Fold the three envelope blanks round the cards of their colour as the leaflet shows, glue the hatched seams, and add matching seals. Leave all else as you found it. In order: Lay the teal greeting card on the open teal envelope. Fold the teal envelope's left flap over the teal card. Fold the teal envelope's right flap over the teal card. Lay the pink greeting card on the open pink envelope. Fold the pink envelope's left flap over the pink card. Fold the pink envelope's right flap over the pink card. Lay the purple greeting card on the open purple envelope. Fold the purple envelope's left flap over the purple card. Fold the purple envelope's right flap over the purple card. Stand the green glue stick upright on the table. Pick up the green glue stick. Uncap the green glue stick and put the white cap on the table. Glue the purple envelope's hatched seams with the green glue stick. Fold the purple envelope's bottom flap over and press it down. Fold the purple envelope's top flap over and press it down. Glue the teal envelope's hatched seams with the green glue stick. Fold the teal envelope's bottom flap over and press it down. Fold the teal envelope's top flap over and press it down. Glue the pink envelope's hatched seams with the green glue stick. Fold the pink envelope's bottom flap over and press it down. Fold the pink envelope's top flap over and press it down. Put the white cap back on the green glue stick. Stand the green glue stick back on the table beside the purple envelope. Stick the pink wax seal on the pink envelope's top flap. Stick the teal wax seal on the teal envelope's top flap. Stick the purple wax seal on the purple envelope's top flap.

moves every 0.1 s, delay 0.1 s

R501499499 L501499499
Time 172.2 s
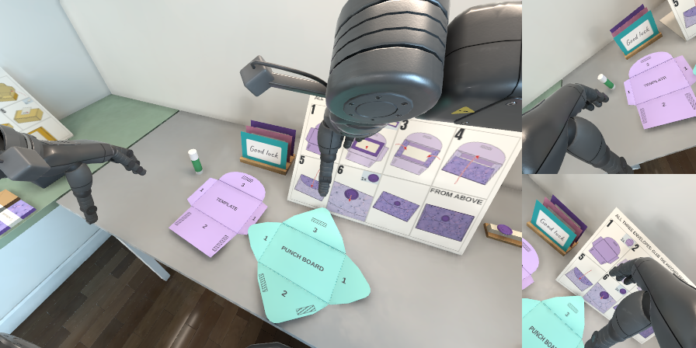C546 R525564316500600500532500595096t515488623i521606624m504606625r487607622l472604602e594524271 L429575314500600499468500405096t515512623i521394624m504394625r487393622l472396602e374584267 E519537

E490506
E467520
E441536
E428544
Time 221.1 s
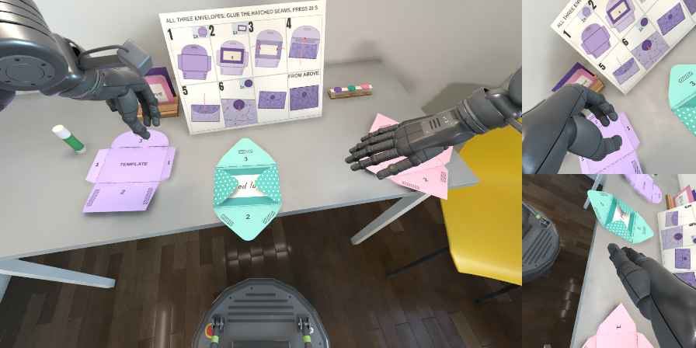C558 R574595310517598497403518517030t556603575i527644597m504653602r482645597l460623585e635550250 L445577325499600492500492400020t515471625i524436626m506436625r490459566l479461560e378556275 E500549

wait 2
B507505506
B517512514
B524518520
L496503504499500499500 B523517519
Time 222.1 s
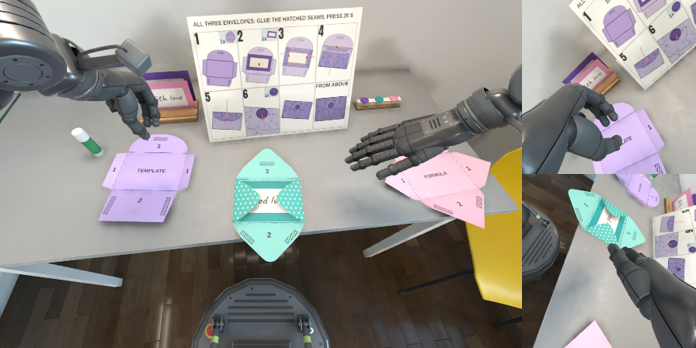C559 R574595309518598496403518517030t556603575i527644597m504653602r482645597l460623585e636550247 L446578324500600491499491400020t515471625i524436626m506436625r490459566l479461560e379556272 E500549

hold
hold
hold
hold
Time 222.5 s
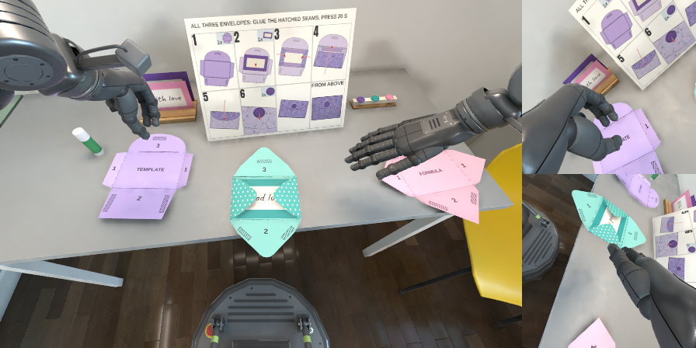C558 R573595310517598497403518517030t556603575i527644597m504653602r482645597l460623585e634550250 L445577325500600492499492400020t515471625i524436626m506436625r490459566l479461560e377556275 E500549

hold
L493499520
L486501543
L483503552500499500500
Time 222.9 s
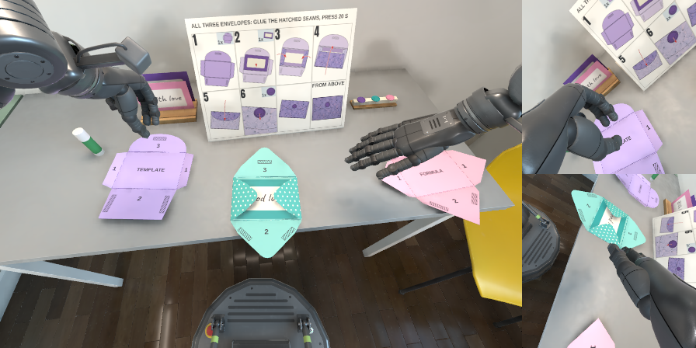C558 R573595310517598497403518517030t556603575i527644597m504653602r482645597l460623585e634550250 L444577329500600492499492400020t515471625i524436626m506436625r490459566l479461560e378556275 E500549

L483502553501499500500
L483501552502499500500
L484500551502499500500
L483500551502499500500e516496518
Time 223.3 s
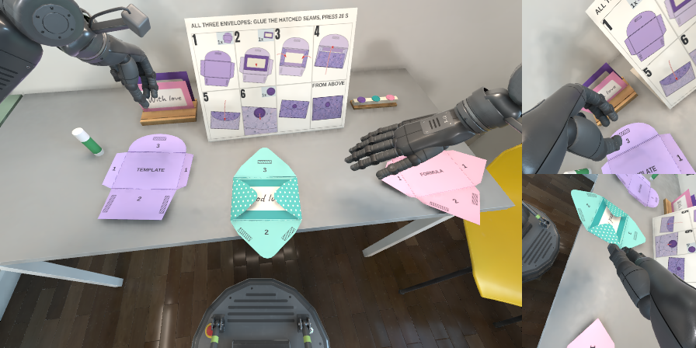C558 R573595310518598497403518517030t556603575i527644597m504653602r482645597l460623585e635550250 L437578351500600492501492400020t515471625i524436626m506436625r490459566l479461560e383558281 E500549

L483501552
L483501552502499500500
L485504550
L487516544502499500500
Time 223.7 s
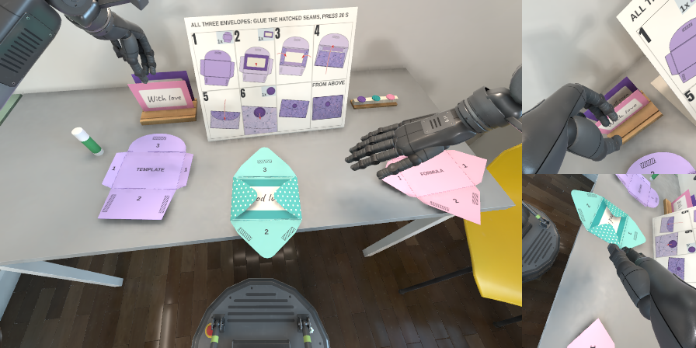C558 R573595310518598497403518517030t556603575i527644597m504653602r482645597l460623585e635550249 L430579373501600492502492400020t515471625i524436626m506436625r490459566l479461560e391556289 E500549

L490528534
L494523518
L498507505
hold
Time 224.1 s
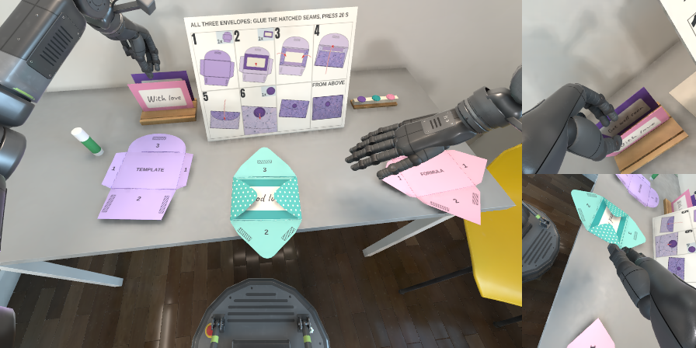C558 R573595310517598496403518517030t556603575i527644597m504653602r482645597l460623585e635550249 L426588388501600493503493400020t515471625i524436626m506436625r490459566l479461560e399558295 E500549

hold
L499509498
L499517498
L499520497
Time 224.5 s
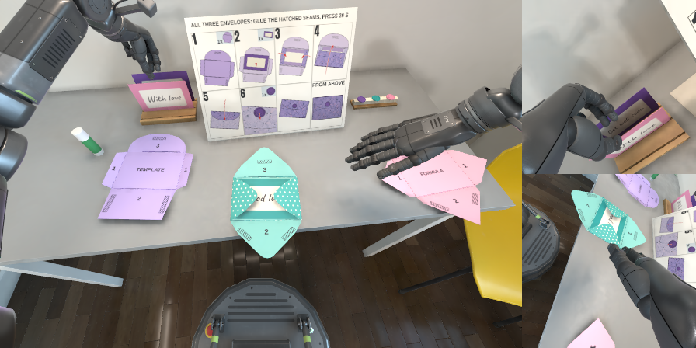C558 R573594310517598497403518517030t556603575i527644597m504653602r482645597l460623585e635550249 L426589388501600494503494400020t515471625i524436626m506436625r490459566l479461560e399559295 E500549

L500518497
L500511497
L500503498
hold
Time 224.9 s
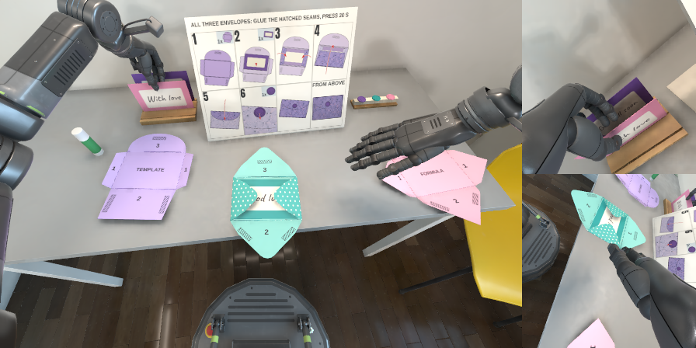C558 R573595310517598496403518517030t556603575i527644597m504653602r482645597l460623585e635550249 L426597387501600494503494400020t515471625i524436626m506436625r490459566l479461560e398563293 E500549

hold
Lt500494500i500506500m500505500
hold
Lt500494500i500506500m500505500
Lt500494500i500506500m500506500
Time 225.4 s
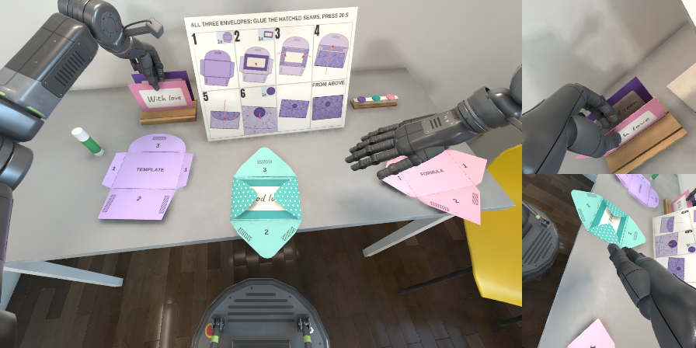C558 R573595310517598497403518517030t556603575i527644597m504653602r482645597l460623585e635550249 L426597387501600494503494400011t515466625i524441626m506440626r490459566l479461560e398563293 E500549

Lt500494500i500506500m500505500
Lt500494500i500506500m500506500
Lt500497499i499503499m500502499
Lt500494497i499504498m500503498l500500499
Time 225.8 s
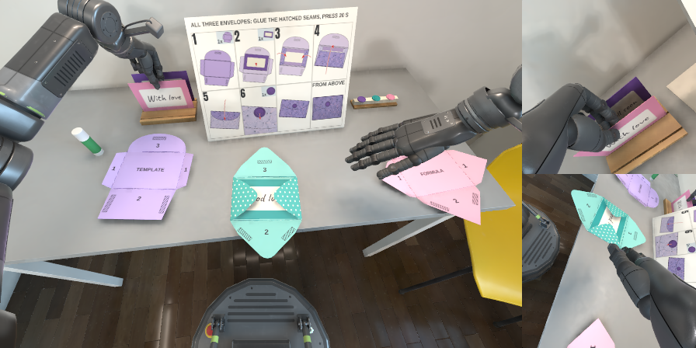C558 R573595310517598497403518517030t556603575i527644597m504653602r482645597l460623585e635550249 L426597387501600494503494400000t515461625i524446626m506447626r490459566l479461560e398563293 E500549

Lt501489496i498506498m500504498r500500497l500500497
Lt501487496i498506498m500504498l501500497
Lt501489496i498507497r500500497
Lt501489496m500504498r500500497l501499497
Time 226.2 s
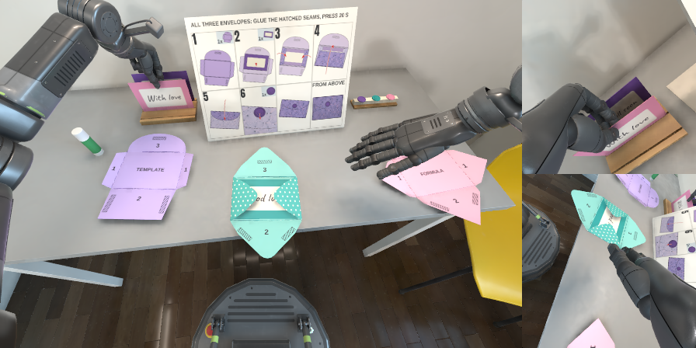C558 R573595310517598497403518517030t556603575i527644597m504653602r482645597l460623585e635550249 L426597387501600494503494400000t515459624i523447626m506448624r490460563l479461557e398563293 E500549

hold
Lr500500497
Lm499504498r500499497l500500498
R500503509500497500500 L499491500e501492501
R502511526500490500500 L499477501r500499497l500500498
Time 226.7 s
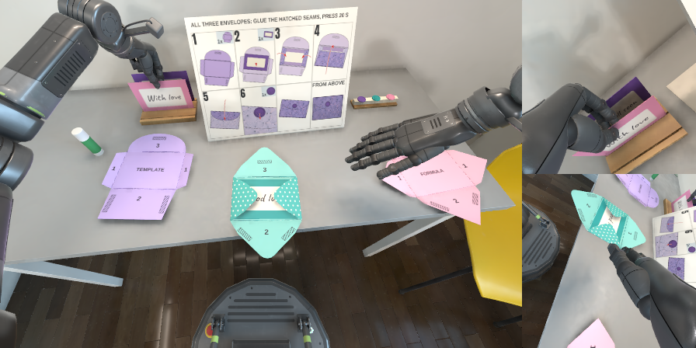C558 R573595310517598497403518517030t556603575i527644597m504653602r482645597l460623585e635550249 L426597387501600494503494400000t515459624i523447625m506448624r490459559l479460554e398563293 E500549

R503516538500485500500 L500463501
R503518542501484500500 L501455499
R503517541501485500500 L505455487499500500500i499506498r500499499l500499499
R503517540501485500500 L512465469498500500500
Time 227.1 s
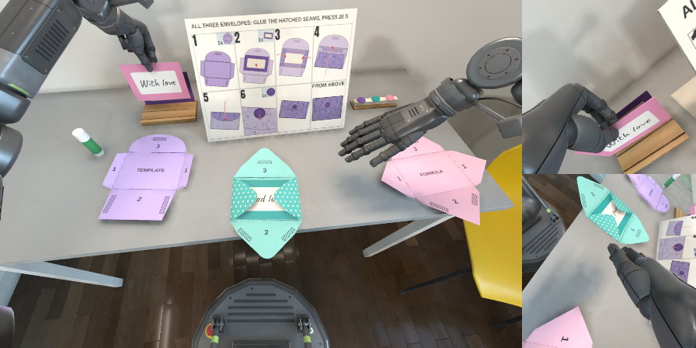C558 R575602327517598500402517496030t556603575i527644597m504653602r482645597l460623585e629553263 L426581387501600494503494400000t515459624i523447625m506448624r490459557l479460552e399556295 E500549

R502513531501488500500 L515474457498500500500
R501505514501494500500 L516478453498499499500e481495486
R500499502 L516480452497499499500m500505498r500499499l500499499
L517481452496500500500
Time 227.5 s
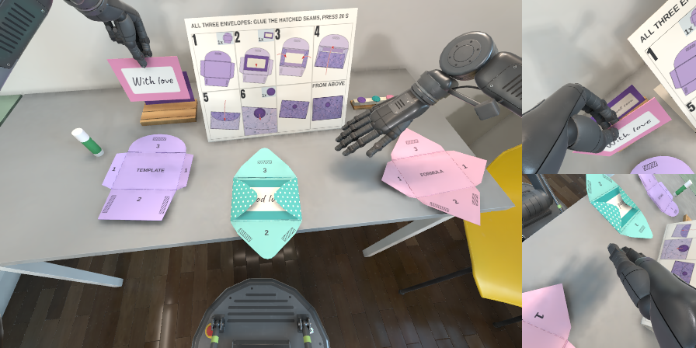C558 R576607337516599503403517483030t556603575i527644597m504653602r482645597l460623585e622556274 L433570369501600492504492400000t515459624i524448625m506448624r490458556l478459552e393553290 E500549

L518481452496500499500
L517481453497499499500
L518481453497499499500e494489494
L518481453496500499500e494478493
